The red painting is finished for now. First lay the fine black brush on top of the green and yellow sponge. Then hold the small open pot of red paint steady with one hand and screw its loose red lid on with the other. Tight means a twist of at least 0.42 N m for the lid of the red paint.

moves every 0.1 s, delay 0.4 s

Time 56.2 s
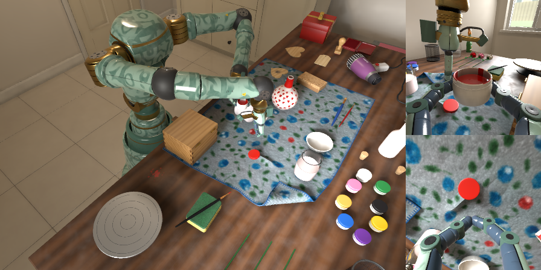C548 R543657390509599494477508597000t500495595i500503596e475609392 L531647413497500400400500503029t500519596i500480596e536622514

hold
R498500500500501499500t500499499i500500499
R497502499501503499500t500487502i500514502
R497505498501507499500t500474502i500528502
R497507498501509498500t500474500i500529500
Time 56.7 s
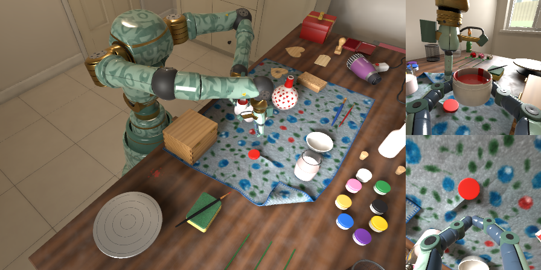C548 R543657390509599494477508597000t500495595i500503596e475609392 L531647413497500400400500503029t500519596i500480596e536622514

R497508498501510498500t500484499i500520499
R497509498502511498500
R497509498502511498500i500503499
R497509498501511498500
R497509498501511498500
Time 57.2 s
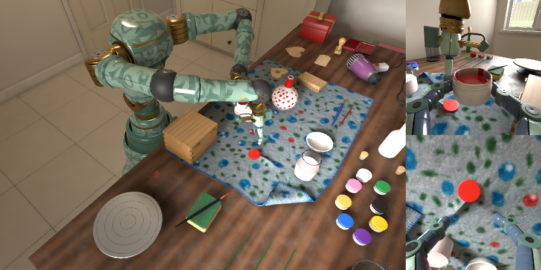C548 R542659389511599495488507599048t500469597i500528598e474610391 L531647413497500400400500503029t500519596i500480596e536622514

R497509497502511497500t500501500
R497509497502511497500i500499500
R497509498502511498500
R497509498501510498500
R497508498501509498500
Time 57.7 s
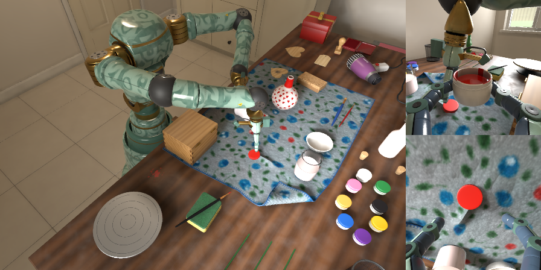C548 R542665388513599495509504600056t500466596i500533597e473612389 L531647413497500400400500503029t500519596i500480596e536622514

R497505499501507498500e502500501
R497503499501505499500e501501501
R498501500
hold
hold
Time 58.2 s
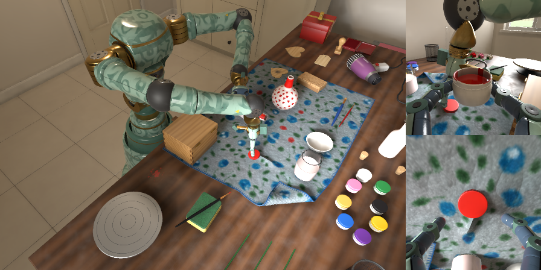C548 R541670387517598495528500596054t500467596i500532597e472614387 L531647413497500400400500503029t500519596i500480596e536622514

hold
hold
hold
hold
hold
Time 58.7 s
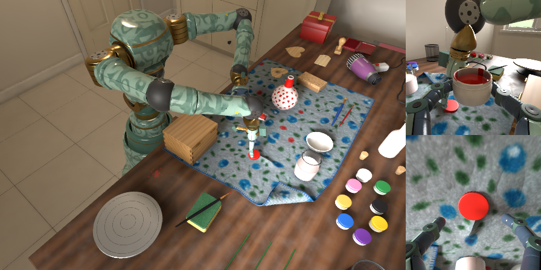C548 R541671387517598495530499595054t500467596i500532597e472614387 L531647413497500400400500503029t500519596i500480596e536622514

hold
hold
hold
hold
hold
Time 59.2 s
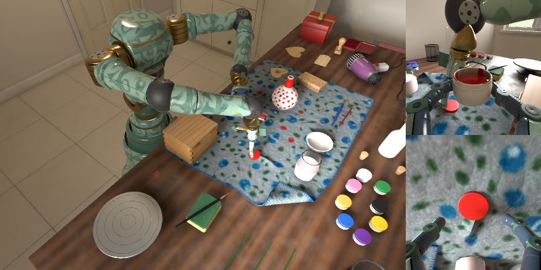C548 R541671387517598495530499595054t500467596i500532597e472614387 L531647413497500400400500503029t500519596i500480596e536622514

R499501500
R499504500
R499508499
R500511499
R501512499501501500500
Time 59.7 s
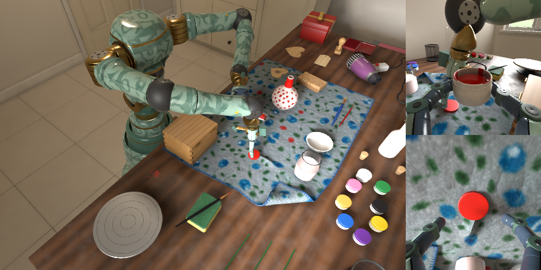C548 R541671387517598495530499595054t500467596i500532597e472615387 L531647413497500400400500503029t500519596i500480596e536622514

R501511500
R500510500
R499507500500500499500
R499504500
R498502500
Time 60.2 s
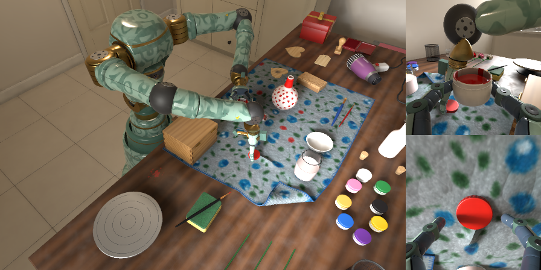C548 R543677386516599496531499595054t500467596i500532597e473619388 L531647413497500400400500503029t500519596i500480596e536622514

R498501500
hold
hold
hold
hold
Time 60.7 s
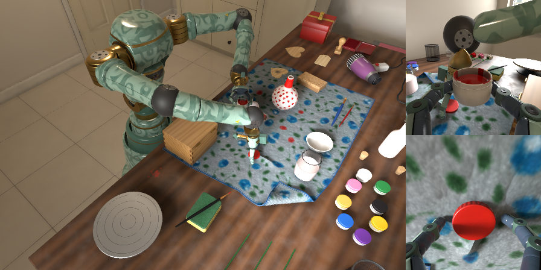C548 R543680386517598496531498595054t500467596i500532597e474621388 L531647413497500400400500503029t500519596i500480596e536622514

hold
hold
hold
hold
hold
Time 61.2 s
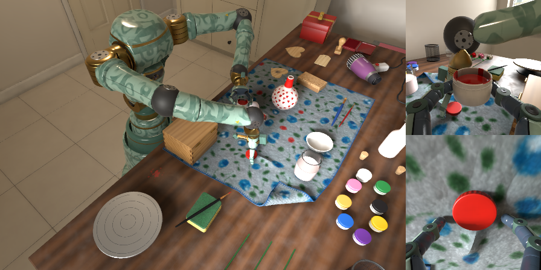C548 R543680386517598496531498595054t500467596i500532597e474621388 L531647413497500400400500503029t500519596i500480596e536622514

hold
hold
hold
hold
hold
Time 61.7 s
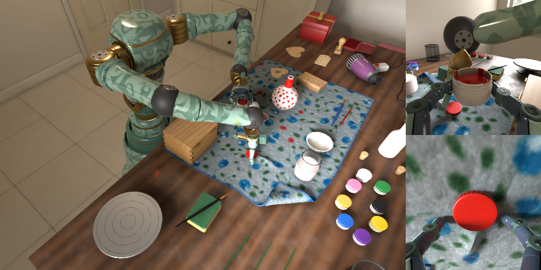C548 R543680386517598496531498595054t500467596i500532597e474621388 L531647413497500400400500503029t500519596i500480596e536622514

hold
hold
hold
hold
hold
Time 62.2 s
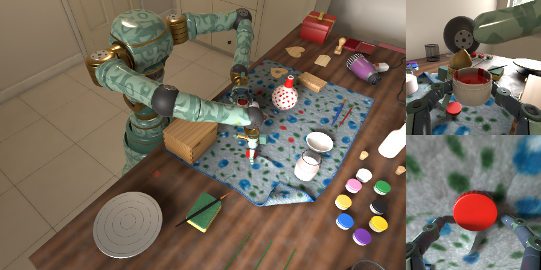C548 R543680386517598496531498595054t500467596i500532597e474621388 L531647413497500400400500503029t500519596i500480596e536622514

hold
hold
hold
hold
hold
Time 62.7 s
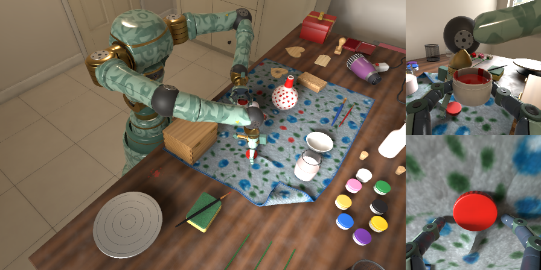C548 R543680386517598496531498595054t500467596i500532597e474621388 L531647413497500400400500503029t500519596i500480596e536622514

hold
hold
hold
hold
hold
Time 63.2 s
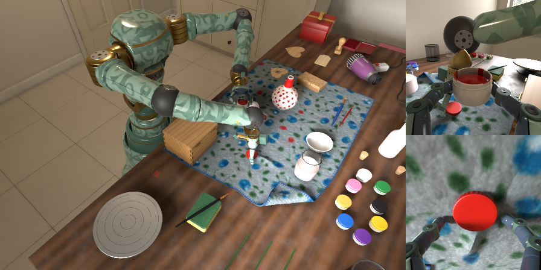C548 R543680386517598496531498595054t500467596i500532597e474621388 L531647413497500400400500503029t500519596i500480596e536622514

hold
hold
hold
hold
hold
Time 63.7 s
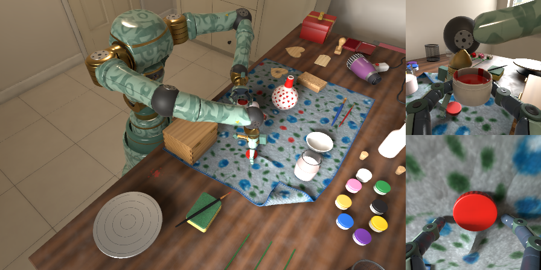C548 R543680386517598496531498595054t500467596i500532597e474621388 L531647413497500400400500503029t500519596i500480596e536622514

hold
hold
R495499502t500504500i500495500
R491499504501499500500
R492499503i500495500
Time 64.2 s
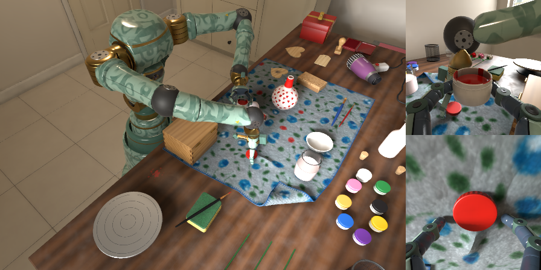C548 R543680386517598496531498595054t500467596i500532597e474621388 L531647413497500400400500503029t500519596i500480596e536622514

Rt500502500i500495500
R498499501i500495500
Rt500502500i500495500
Rt500497500i500495500
Ri500495500
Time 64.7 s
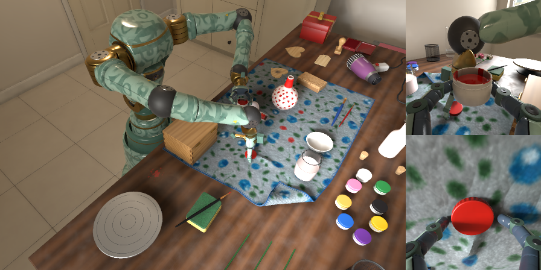C548 R541680387517598497530498595046t500471596i500528597e472620386 L531647413497500400400500503029t500519596i500480596e536622514

Ri500495500
Ri500495500
Ri500495500
Rt500501500i500499500
Rt500513499i500483496
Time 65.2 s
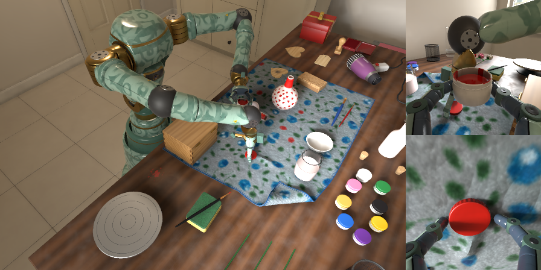C548 R541679387517598497530498595045t500469596i500525597e472620386 L531647413497500400400500503029t500519596i500480596e536622514

Rt500524495i500469487
Rt500530489i500462477
hold
R498498500t500519490i500477484
R498497500t500516492i500483490
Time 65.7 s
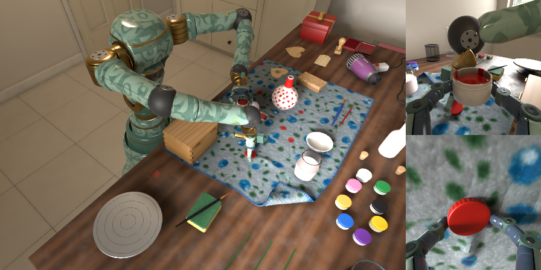C548 R541680387517598497530498595032t500475596i500518596e472620386 L531647413497500400400500503029t500519596i500480596e536622514

R498495500t500497504i500509509
Rt500497504i500507507
Rt500500503i500505506
Rt500504501i500500502
Rt500503500i500500501
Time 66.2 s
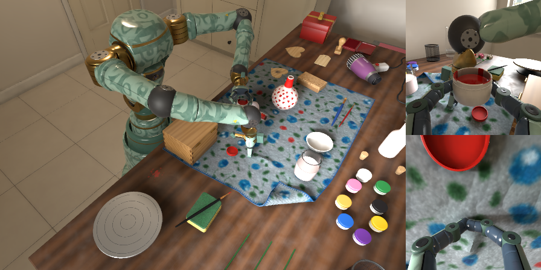C548 R541679387517598497530498595000t500491594i500498591e472619386 L531647413497500400400500503029t500519596i500480596e536622514

R498496500t500488500i500517500
R498492500t500477500i500527500
R497488500501503501500
R497485499502508503500
R496485498504514505500
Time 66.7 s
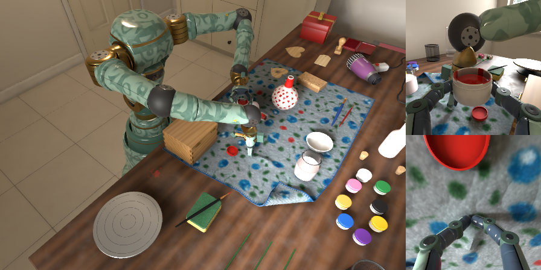C548 R541678387517598497530498595006t500490597i500506597e472619386 L531647413497500400400500503029t500519596i500480596e536622514

R495488497506519507500
R494491496507522508500
R493493496508524508500i500501500
R493493496508524508500
R493492496508524509500
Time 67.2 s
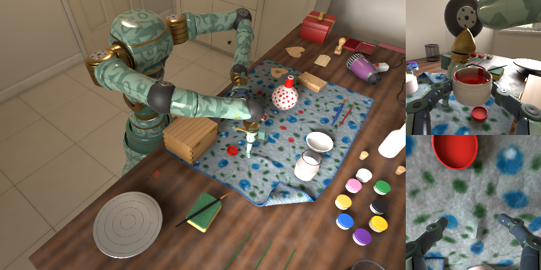C548 R540671386510600500548495588049t500470596i500529597e473617387 L531647413497500400400500503029t500519596i500480596e536622514

R493493497508525509500
R492494497508525508500
R491494497509524507500
R490495498510523506500
R489498500512523504500
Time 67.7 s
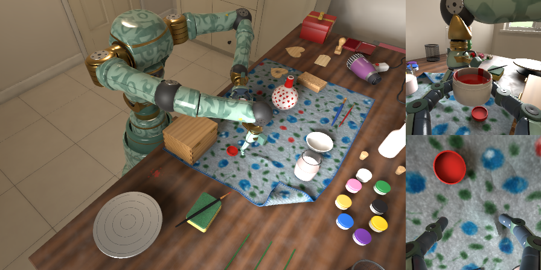C548 R537668384496599514582495556050t500470596i500530597e477620393 L531647413497500400400500503029t500519596i500480596e536622514

R489499501514523502500
R488500501515523500500e479499470
R488500502514522500500
R488500502515522500500
R489501503516522499500
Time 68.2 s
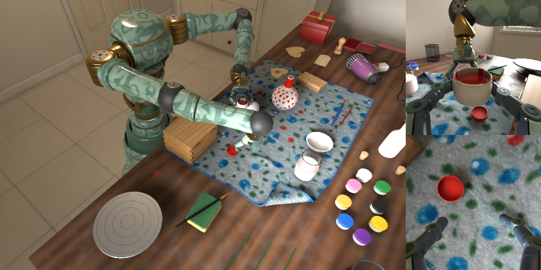C548 R534666383497593536599497515050t500470596i500530597e475622390 L531647413497500400400500503029t500519596i500480596e536622514

R487503503517521498500
R486505503518519496500
R485507503518516494500
R485508503518514493500
R487507503515511493500
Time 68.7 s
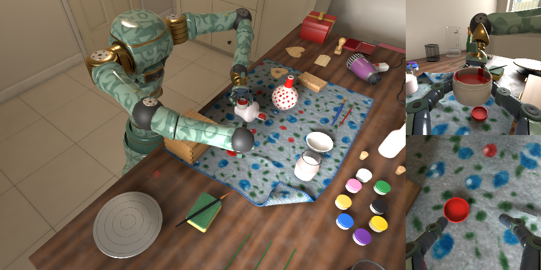C548 R529667385518579559596498473050t500470596i500530597e459624374 L531647413497500400400500503029t500519596i500480596e536622514

R490505503511507495500
R494502502506504497500e490514499
Re499508500
hold
hold
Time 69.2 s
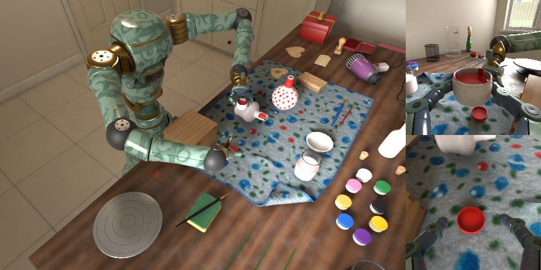C548 R522671386540556572587500451050t500470596i500530597e444633367 L531647413497500400400501503029t500519596i500480596e536622514

hold
hold
R499500501
hold
hold
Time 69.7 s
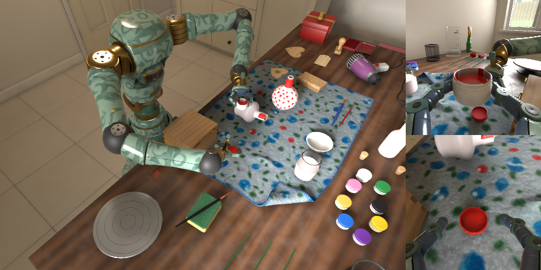C548 R522671386542554573587500450050t500470596i500530597e443635366 L531647413497500400400500503029t500519596i500480596e536622514

R500499501
R500501502500500501500
R500503503501500501500
R500506504501500502500
R501509505502500503500
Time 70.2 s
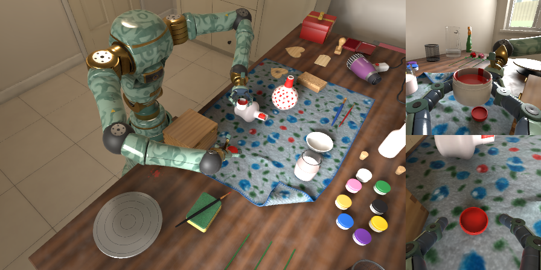C548 R522671387542554573587500450050t500470596i500530597e443635367 L531647413497500400400500503029t500519596i500480596e536622514

R502511506502499504500
R502510506502499503500
R501508504501500502500
R500507503
R500506502
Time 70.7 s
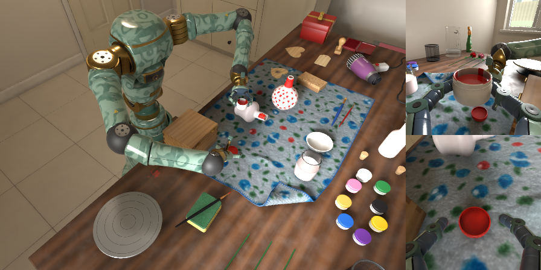C548 R523675389539554574587505451050t500470596i500530597e446637368 L531647413497500400400500503029t500519596i500480596e536622514

R500504502
R499502502
R499501501
hold
hold
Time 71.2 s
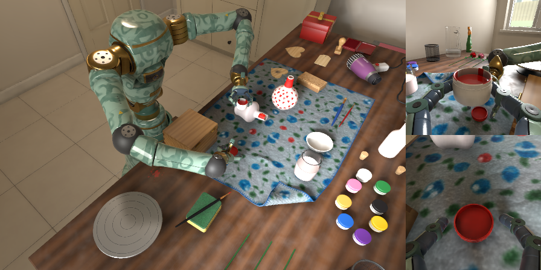C548 R524679390538554575587508451050t500470596i500530597e447639370 L531647413497500400400500503029t500519596i500480596e536622515

hold
Rt500504500i500495500
R499500501
Rt500504500i500495500
Rt500505500i500495500
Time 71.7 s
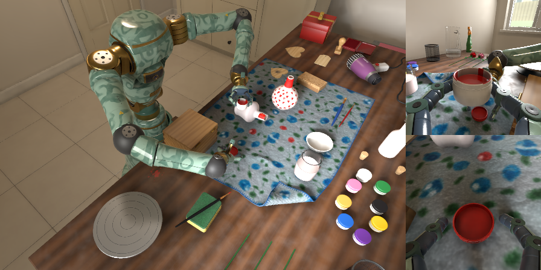C548 R524680390538554575587507451050t500470596i500530597e447640370 L531647413497500400400500503029t500519596i500480596e536622515

Rt500505500i500495500
Rt500505500i500495500
Rt500501500i500498500
Rt500506499i500491499
Rt500510498i500484497
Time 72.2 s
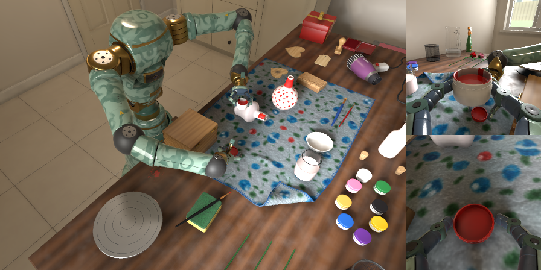C548 R524680390538554575587507451038t500476597i500525597e448640370 L531647413497500400400500503029t500519596i500480596e536622514

Rt500513497i500480495
hold
hold
hold
hold
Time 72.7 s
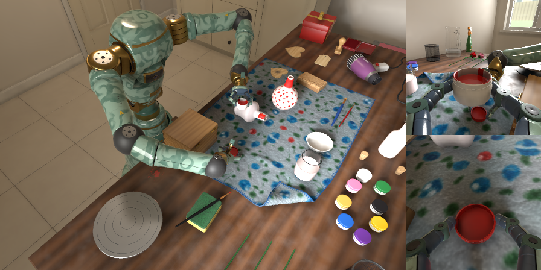C548 R524680390538554575587507451035t500478597i500524597e448640370 L531647413497500400400500503029t500519596i500480596e536622514

hold
hold
hold
hold
hold
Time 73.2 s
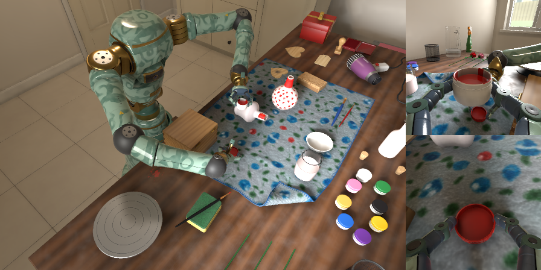C548 R524680390538554575587507451035t500478597i500524597e448640370 L531647413497500400400500503029t500519596i500480596e536622514

hold
Rt500511497i500483496
Rt500504499i500491499
Rt500496500i500501500
Rt500493500i500504500
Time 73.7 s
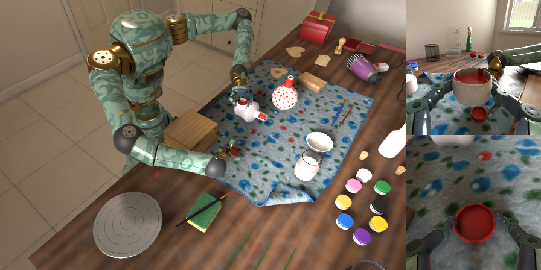C548 R524680390538554575587507451035t500478597i500524597e448640370 L531647413497500400400500503029t500519596i500480596e536622514

Rt500494500i500505500
Ri500505500
Rt500499500i500505500
hold
R499500500i500504500
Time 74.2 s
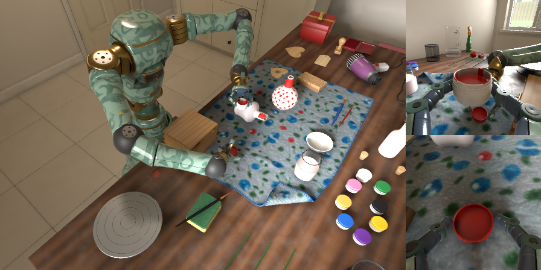C548 R524680390538554575587507451043t500472597i500526597e447640370 L531647413497500400400500503029t500519596i500480596e536622514

R499500500499500498500
R498500500498500497500
R498500500498500497500
R499500500499500498500
hold
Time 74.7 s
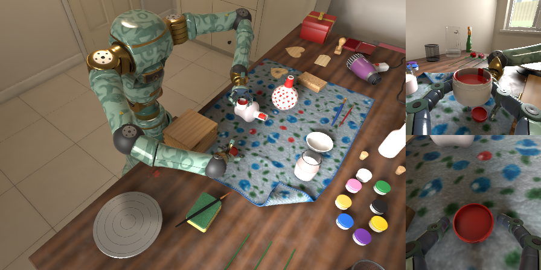C548 R524680390538554575587507451046t500471597i500528597e448640370 L531647413497500400400500503029t500519596i500480596e536622514

hold
hold
R498500501499501499500t500505500i500496500
R498500502499501498500i500495500
R498500501499500498500t500505500
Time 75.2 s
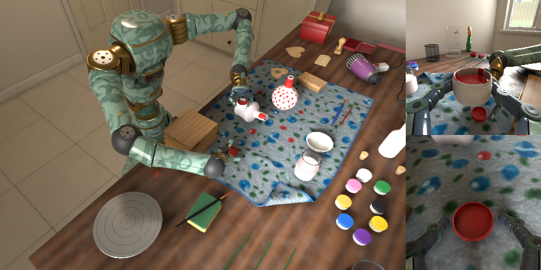C548 R524680390540555573587502451047t500471597i500529597e446640369 L531647413497500400400500503029t500519596i500480596e536622514

R499500501t500505500i500495500
Rt500505500i500495500
Rt500505500i500495500
Rt500505500i500495500
Rt500502499i500498500
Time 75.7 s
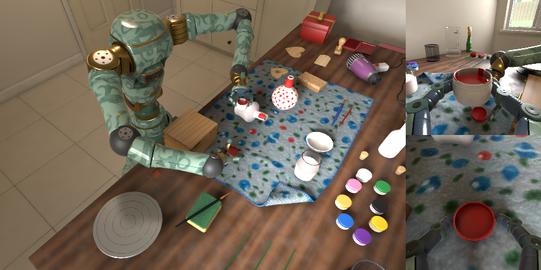C548 R524680390542555573587500450040t500475597i500526597e445640369 L531647413497500400400500503029t500519596i500480596e536622514

Rt500507498i500491498
Rt500512497i500484496
Rt500514496i500482495
hold
Ri500483496
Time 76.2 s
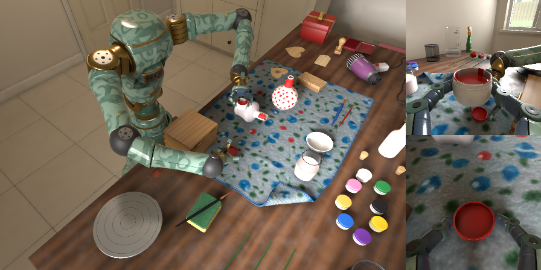C548 R524680390542555573587500450037t500476596i500524597e445640369 L531647413497500400400500503029t500519596i500480596e536622514

Rt500513497
hold
R499498500
R499497500
R499494501
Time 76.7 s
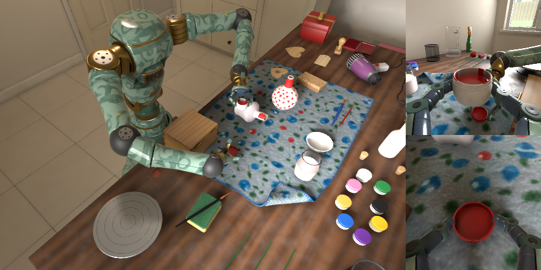C548 R524680390542555573587500450035t500477596i500523596e445640369 L531647413497500400400500503029t500519596i500480596e536622514

R499490501
R499486501
R499483500
R499482500
R499483501
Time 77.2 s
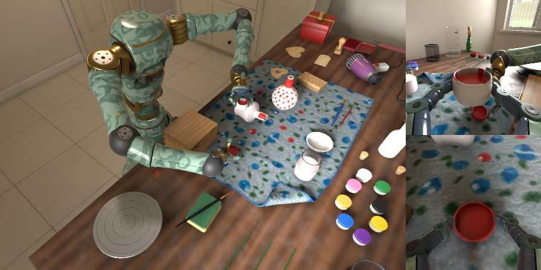C548 R524679390542555572587500450035t500478596i500523596e445640369 L531647413497500400400500503029t500519596i500480596e536622514

R499487501e502492499
R499491501
hold
hold
hold
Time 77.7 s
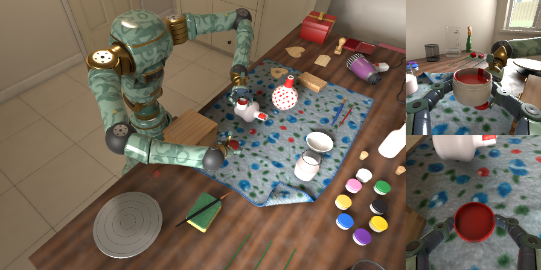C548 R524670390542555572587500450035t500478596i500523596e444635367 L531647413497500400400500503029t500519596i500480596e536622515

R499497500499498497500
R499493500497496492500
R498489501494493486500
R498485501491490481500
R498482501489489478500
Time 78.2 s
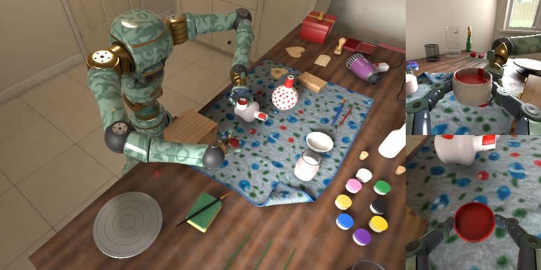C548 R524669390542555573587499450035t500478596i500523596e444634367 L531647413497500400400500503029t500519596i500480596e536622514

R497481501488488476500
R495480501487488476500e493497497
R494479501487488476500e491496497
R492479501486488476500e490498497
R490480502486489476500e488499497
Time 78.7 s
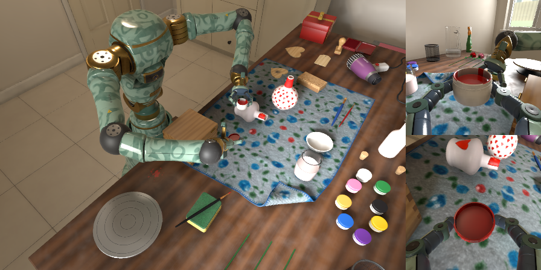C548 R524661390548550572587460470035t500478596i500523596e440635366 L531647413497500400400500503029t500519596i500480596e536622514

R488480502486489476500
R486482502485489476500
R485484502485490477500
R484485503485490477500
R483488503484490477500
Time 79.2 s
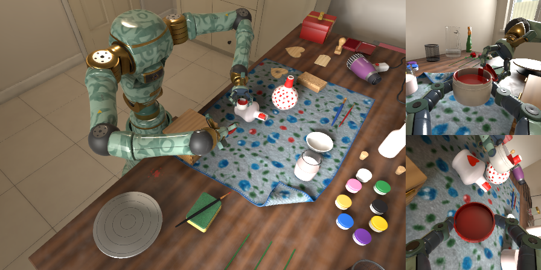C548 R519650391554546571563422503035t500478596i500523596e433633363 L531647413497500400400501503029t500519596i500480596e536622514

R483492503484491477500
R484496503483491477500e481503500
R484499503483491477500e481502500
R483500503482492477500
R483501503482492477500
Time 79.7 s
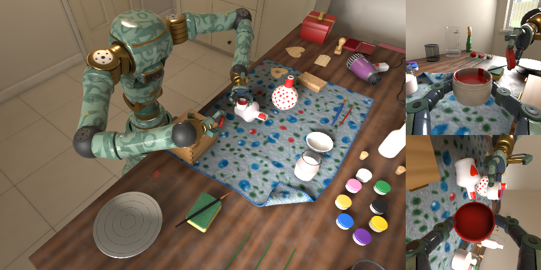C548 R511644391560541568521409536035t500478596i500523596e422635363 L531647413497500400400501503029t500519596i500480596e536622514

R484502503482492478500
R484502503481493478500
R484503503480493478500
R483503503480493478500
R484503503480493478500
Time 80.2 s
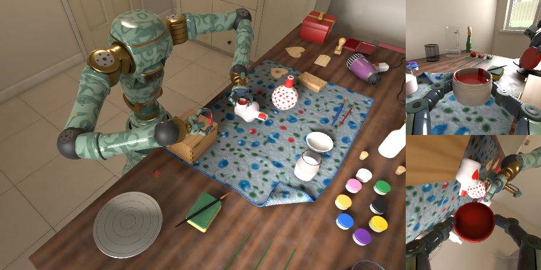C548 R503644393567536566477426564035t500478596i500523596e411637363 L531647413497500400400500503029t500519596i500480596e536622514

R484504503480494479500
R485504503481495480500e482496505
R486503503482495482500
R489502503486496487500
R493502502491498491500
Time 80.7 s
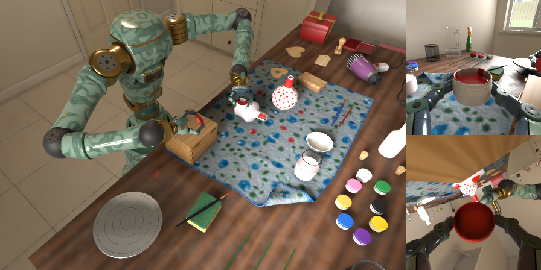C548 R495646394573531562446469579035t500478596i500523596e400638366 L531647413497500400400501503029t500519596i500480596e536622514

R496500501496499495500
hold
hold
R500500501
hold
